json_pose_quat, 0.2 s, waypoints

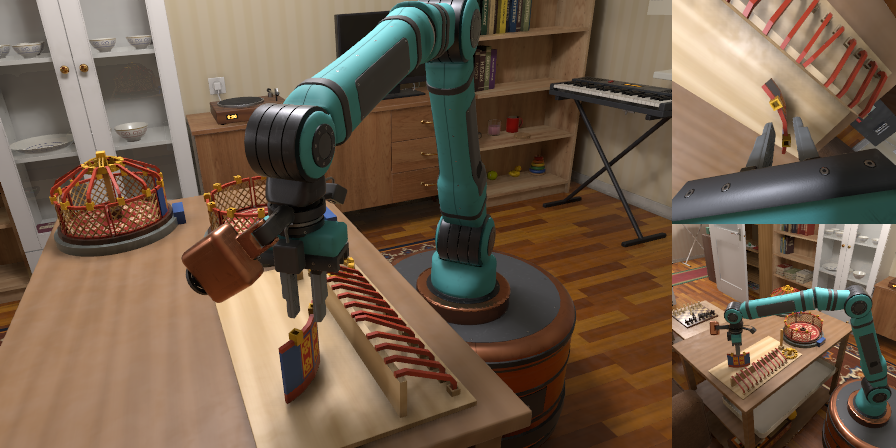R 848 -5 121, 0 0 -100, -16 99 0, 26. Base. Camera 1317 313 489, -80 -45 -40, -47 88 -6
{"arm": {"position": [0.848, -0.005, 0.121], "rotation": [0.001, 0.081, -0.997, 0.001], "gripper": 0.026}, "base": [0.000, 0.000, 0.000]}

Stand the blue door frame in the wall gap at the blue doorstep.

{"arm": {"position": [0.849, -0.005, 0.108]}}
